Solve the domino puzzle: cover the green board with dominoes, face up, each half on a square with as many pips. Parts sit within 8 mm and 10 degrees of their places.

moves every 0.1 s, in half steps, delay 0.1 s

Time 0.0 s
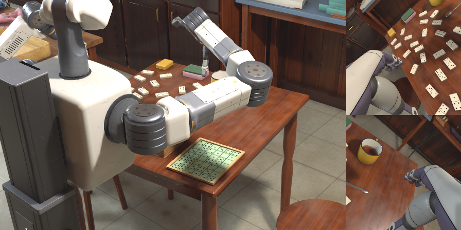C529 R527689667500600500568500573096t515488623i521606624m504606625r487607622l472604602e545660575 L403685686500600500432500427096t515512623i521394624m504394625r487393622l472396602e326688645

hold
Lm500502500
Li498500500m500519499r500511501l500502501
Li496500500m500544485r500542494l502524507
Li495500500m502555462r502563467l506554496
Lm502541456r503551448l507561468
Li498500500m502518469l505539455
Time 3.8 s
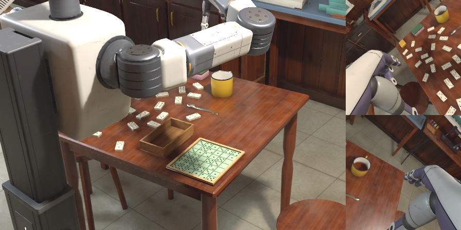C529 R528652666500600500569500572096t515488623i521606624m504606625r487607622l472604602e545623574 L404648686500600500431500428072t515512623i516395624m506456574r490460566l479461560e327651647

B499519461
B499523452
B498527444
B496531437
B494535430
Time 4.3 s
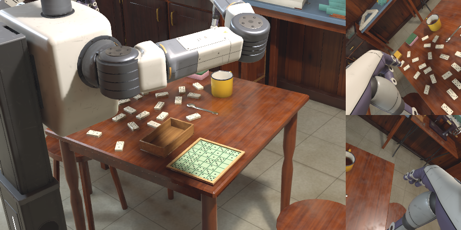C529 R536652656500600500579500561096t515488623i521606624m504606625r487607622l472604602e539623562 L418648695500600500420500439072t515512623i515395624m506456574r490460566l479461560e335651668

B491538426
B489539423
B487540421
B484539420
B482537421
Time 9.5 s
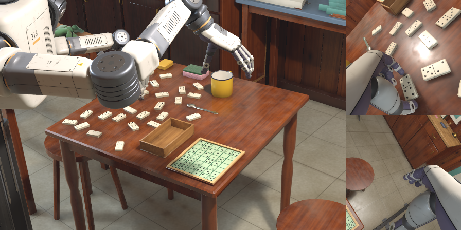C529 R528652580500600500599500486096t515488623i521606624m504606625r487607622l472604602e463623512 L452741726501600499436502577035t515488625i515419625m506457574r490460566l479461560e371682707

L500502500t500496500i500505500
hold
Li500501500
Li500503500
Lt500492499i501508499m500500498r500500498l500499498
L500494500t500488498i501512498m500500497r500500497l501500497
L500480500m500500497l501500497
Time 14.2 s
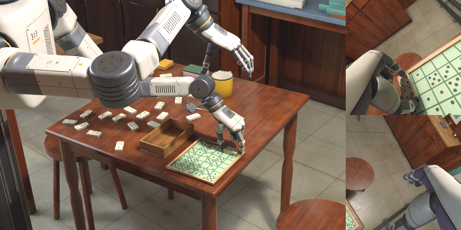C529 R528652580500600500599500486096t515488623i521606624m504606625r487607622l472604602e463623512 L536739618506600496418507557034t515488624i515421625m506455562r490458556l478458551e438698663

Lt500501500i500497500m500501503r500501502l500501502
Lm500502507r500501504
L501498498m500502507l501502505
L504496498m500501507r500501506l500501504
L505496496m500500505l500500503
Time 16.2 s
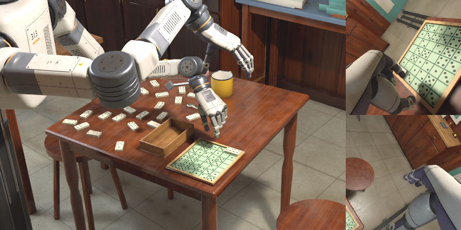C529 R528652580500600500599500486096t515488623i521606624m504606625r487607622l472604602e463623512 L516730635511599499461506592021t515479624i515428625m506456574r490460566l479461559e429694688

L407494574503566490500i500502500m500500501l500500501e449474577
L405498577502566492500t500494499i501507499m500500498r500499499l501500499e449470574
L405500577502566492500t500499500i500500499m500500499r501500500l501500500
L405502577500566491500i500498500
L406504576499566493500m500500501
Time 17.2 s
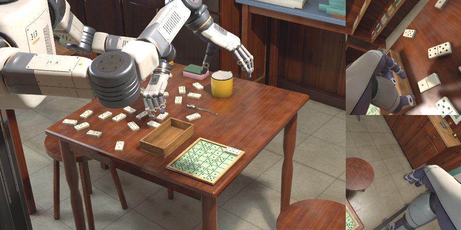C529 R528652580500600500599500486096t515488623i521606624m504606625r487607622l472604602e463623512 L474732668519597483559503581019t515477624i515429625m506456574r491460566l479461560e407677716

L480522514498518499500
L493512505
hold
hold
L502518497502500501500
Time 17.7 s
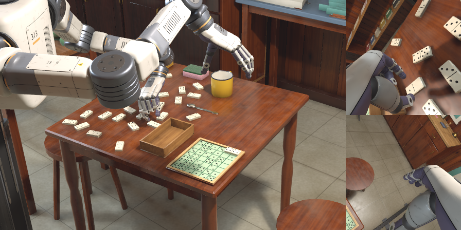C529 R528652580500600500599500486096t515488623i521606624m504606625r487607622l472604602e463623512 L471735670517596480567503574019t515477624i515429625m506456574r491460566l479461560e406676717

L502534492
L502536492
L502526497t500494500i500504500
L502514501
L500506500i500504500
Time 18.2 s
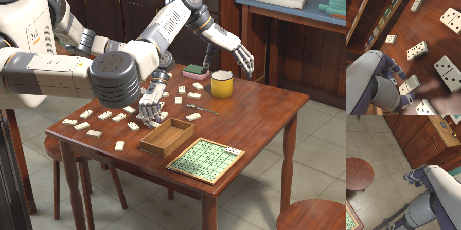C529 R528652580500600500599500486096t515488623i521606624m504606625r487607622l472604602e463623512 L471741669517597480567503574016t515475624i515431625m506456574r491460566l479461560e407679715

Lt500495500i499504500
Li500504500
Lt501498500i500502500
Lt501494499i500504499r500500499l500500499
Lt502490498i501508498m500500497r500500497l500500498
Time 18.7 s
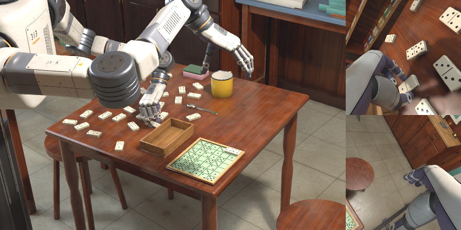C529 R528652580500600500599500486096t515488623i521606624m504606625r487607622l472604602e463623512 L471741669517597481567503574012t514472625i515434626m507456574r491460566l479461560e407679715

L498498499t502487496i502511497l500500497
L498482499m500500497r500500497
L505460496503500499500t501489497m500500497r500500497l501500497
L512440486505498496500t501493499i500506499m500500497
L529430468506496494500t501495499i500505499m500500497r499500497l500499498
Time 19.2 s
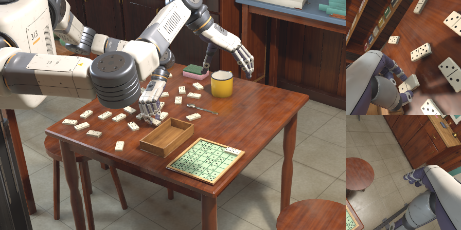C529 R528652580500600500599500486096t515488623i521606624m504606625r487607622l472604602e463623512 L472736669518597482567501574010t515471624i516435625m507456570r491460562l479461556e407678716

L551426446506496494500m500500497r499499498
L574438427507496495500l500499499
L588462414507494495500m500500499r500498499
L593486408507494492500e595538423
L595496405507496492500
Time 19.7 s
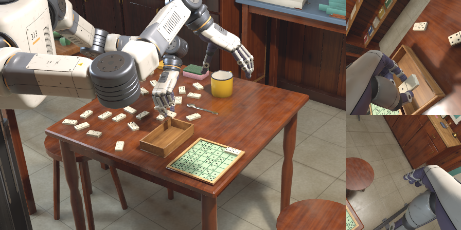C529 R528652580500600500599500486096t515488623i521606624m504606625r487607622l472604602e463623512 L488723653523597489564494577010t515471624i515435626m507456566r490459559l479460554e421680711

L594504404507496492500t500493498i501507498
L592512407508496493500t500492498i501508498r500500499l500499499
L591518409508496493500t500491498i501509498m500499498r500499498l500499498
L592518410507496492500t501490497i501510497
L591518409507494492500t501488497i501511497m500499498r500499498
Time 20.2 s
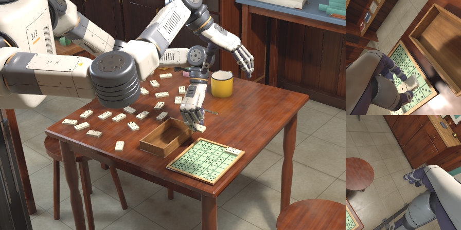C529 R528652580500600500599500486096t515488623i521606624m504606625r487607622l472604602e463623512 L511725630528596496561485578010t514471624i515435625m507456565r490458558l479459553e443685689

L586520413507494492500i502512496m500500498l500500499
L572526426508496493500
L554536445508496493500
L533538466507496492500
L514534487
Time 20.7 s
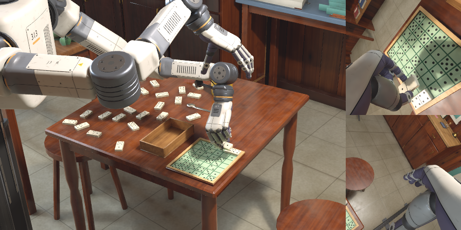C529 R528652580500600500599500486096t515488623i521606624m504606625r487607622l472604602e463623512 L530731612533594504557477579010t514471624i516436625m507455563r490457556l478459551e459680666

L503522499
Lt502491498i501507498
Lt501494499i500504499m500500501
Lm500500502r500500501l501500501
Lm500500503r500501502l501500502
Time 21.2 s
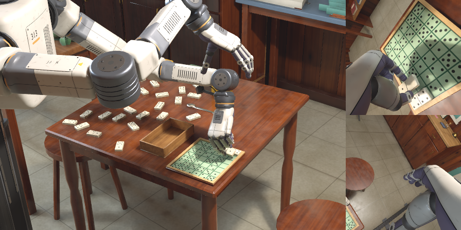C529 R528652580500600500599500486096t515488623i521606624m504606625r487607622l472604602e463623512 L531735612535594505556475579011t515471624i515435625m507455564r490457557l478459552e460681663

L500502500i501506499
L500510500499500502500
L502518501498502503500
L502520501
L502514501
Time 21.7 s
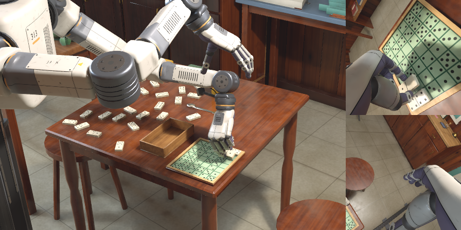C529 R528652580500600500599500486096t515488623i521606624m504606625r487607622l472604602e463623512 L531737612534594504557477579011t515471624i515435625m507456566r490458559l479459553e460681663

L503508499
L505502496t500496499i500505499m500500501r500500501
L505502496t500499500i500502500r500500501
Lt500501500i500499500m500500499r500500499
L503502499t500503500i500497500m500500499r500500499
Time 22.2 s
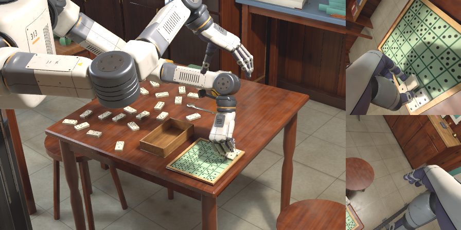C529 R528652580500600500599500486096t515488623i521606624m504606625r487607622l472604602e463623512 L532738611534594504557477579012t515472625i515434626m507456566r491458559l479459553e461680661

Lt500504500i500495500
Li500496500
Li500496500
Li500496501
L502500501i500495501
L502498504
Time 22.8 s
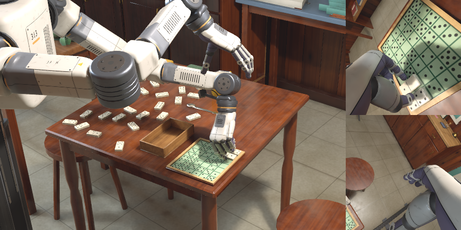C529 R528652580500600500599500486096t515488623i521606624m504606625r487607622l472604602e463623512 L532738611534594503557477579016t514476625i516433625m507456565r491458558l479459553e461680661

L505498507i499494501
L507500511
L506500510
hold
L502502501t501502500i500499500m500501504r500500502l500501502
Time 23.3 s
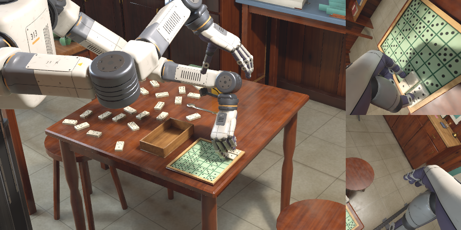C529 R528652580500600500599500486096t515488623i521606624m504606625r487607622l472604602e463623512 L533738613533594503557477579020t514476625i515426626m507456565r491458558l479459553e461679661

L499502497i500500499m500500506l500501504
L498494496m499500506l500501504
L498482496i500501499m499500505r499500502l500501504
L496470507501498503500i500502500
L492468523500496504500i500503500r500500502
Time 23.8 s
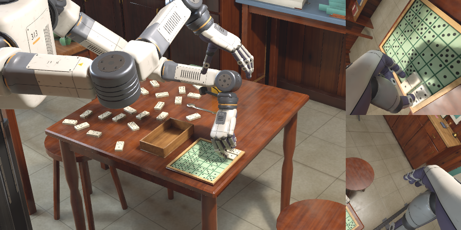C529 R528652580500600500599500486096t515488623i521606624m504606625r487607622l472604602e463623512 L533736612533594504557477579021t515477625i515426625m506456573r490458561l478460558e461679662

L482472547499496506500t500512500i500490500m500500501r500500502
L469480575498496508500r500500502
L461486602497494510500r500500502
L453494620499494511500
L448496632500494509500r500501501
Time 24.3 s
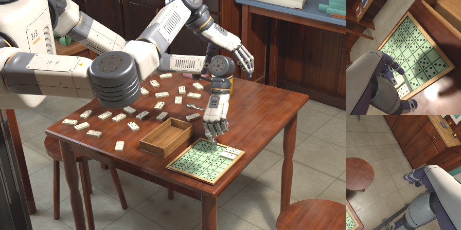C529 R528652580500600500599500486096t515488623i521606624m504606625r487607622l472604602e463623512 L526730629527596504555481582037t515489625i515417625m506457574r490459564l478461559e456681674

L447494633498496508500r500501501
L447490633498496508500
L448488632499494511500
L447494631499494511500r500500501
L447508631498496508500
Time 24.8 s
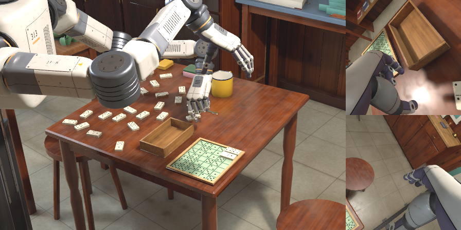C529 R528652580500600500599500486096t515488623i521606624m504606625r487607622l472604602e463623512 L512728663520598503552486584038t515490625i515417625m506457574r490460565l478461559e442679697

L448514632498496508500
L447512633500494509500
L447504633500494509500
L447502633500496509500
L447500633498496508500
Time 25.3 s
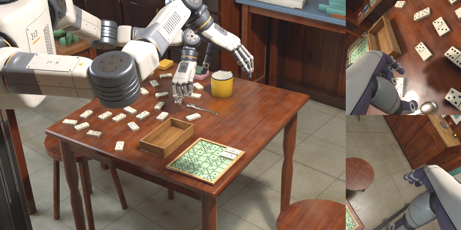C529 R528652580500600500599500486096t515488623i521606624m504606625r487607622l472604602e463623512 L498730696513599502549492587038t515490625i515417625m506457574r490460566l478461559e429673713

L447500633497494510500
L448500632497494510500
L450504625500494509500
L455510615500496509500
L462516596500496509500
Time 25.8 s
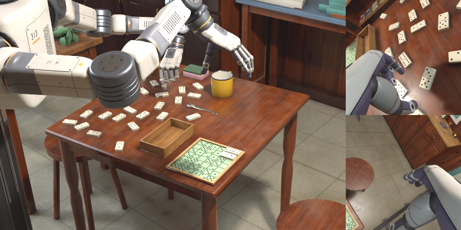C529 R528652580500600500599500486096t515488623i521606624m504606625r487607622l472604602e463623512 L485731728506600500546497589038t515490625i515417625m506457574r490460566l478461559e424664721

L473522568498496508500
L485526542500496509500
L495522520501496507500
hold
L500502500
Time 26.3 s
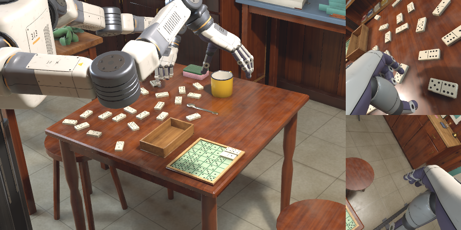C529 R528652580500600500599500486096t515488623i521606624m504606625r487607622l472604602e463623512 L479736741500600498542502591038t515490625i515417625m506457574r490460566l478461559e434662717

hold
L499500502500500500500
hold
hold
L487488495500486500500
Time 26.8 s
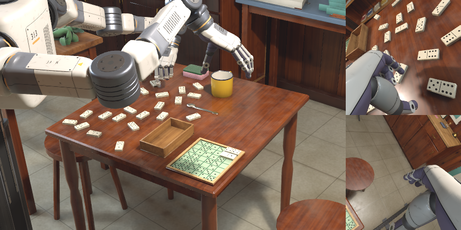C529 R528652580500600500599500486096t515488623i521606624m504606625r487607622l472604602e463623512 L479736742499600498542502591038t515490625i515417625m506457574r490460566l478461559e434662717

L471476490500472500500
L456474489500462500500e391486551
L453480485500456500500e391476546
L454488483498452499500e394476537
L455492482498450499500e394492520
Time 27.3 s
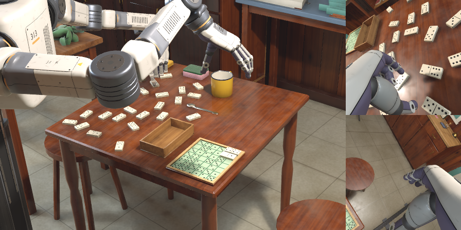C529 R528652580500600500599500486096t515488623i521606624m504606625r487607622l472604602e463623512 L471731739500600499516501599038t515490625i515417625m506457574r490460566l478461559e415660725

L454494483498450499500e395512503
L448496482500446500500e388522491
L441498483500440500500e379522482
L437498481500436500500e373520472
L437498481500436500500
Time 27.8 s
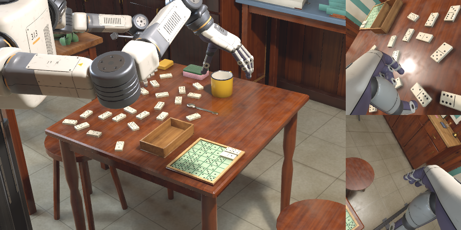C529 R528652580500600500599500486096t515488623i521606624m504606625r487607622l472604602e463623512 L458730734500600499469501595038t515490625i515417625m506457574r490460566l478461559e388662726

L436500480500434500500
L436500480500436500500
L437500481498436499500e394534419
L438500479498436499500e407552397
L437504478500434500500e416552385
